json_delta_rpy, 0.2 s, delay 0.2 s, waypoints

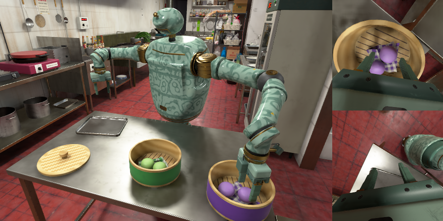R 386 -301 144, 0 0 -100, -96 26 0, 60. L 384 644 62, 0 0 -100, 63 78 0, 68. Base. Camera 908 803 554, -63 -65 -42, -72 69 1

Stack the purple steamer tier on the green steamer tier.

{"right": {"position": {"x": -0.4, "y": 0.1, "z": -0.3}}, "left": {"position": {"x": -19.4, "y": -54.7, "z": 59.6}, "rotation": {"roll": -0.4, "pitch": 0.6, "yaw": 4.9}, "grip": 0.30}, "base": {"forward": 0.0, "left": 0.6, "turn_left": 0.0}}
